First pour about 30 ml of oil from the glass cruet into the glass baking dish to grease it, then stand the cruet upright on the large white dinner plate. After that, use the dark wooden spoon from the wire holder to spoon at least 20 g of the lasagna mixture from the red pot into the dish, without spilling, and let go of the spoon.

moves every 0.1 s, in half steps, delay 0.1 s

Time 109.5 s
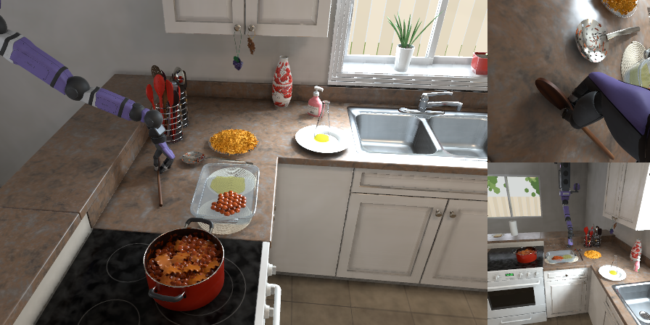C533 R406749622455584470582552523000t514539622i518555621m504553623r487552619l473553607e331662640

Rt500499500i501501501m500501500r500502500l500501500
Rt500498500i500503501m500503500r500503500l500503501
Rt500498500i500504501m500504500r500505500l500504501
Rt500494500i500507501m500509500r500509500l499508501
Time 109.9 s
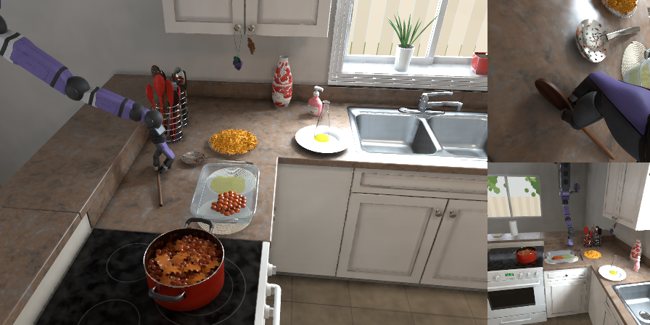C533 R406749622455584470582552523005t514536622i518557621m504555623r488554619l473554607e331662640

Rt500487500i501513501m500511500r500514500l500517501
Rt500480500i501520501m500520500r500523500l500523499
Rt501482500i501523500l498519498
R500502500i502527500m501514500r500512500l500511498
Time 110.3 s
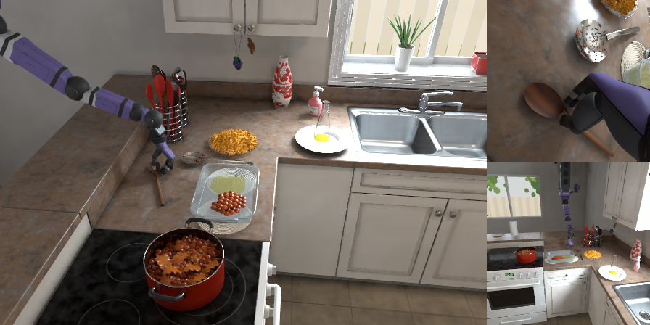C533 R406749622456584470582552523028t514524622i519565622m503568623r488570619l472571608e330662640

Ri503527499m501512501r500506500l500506499
Ri504529498m500511501r500503500
Ri504530497m500510500
Ri503531496m500510500
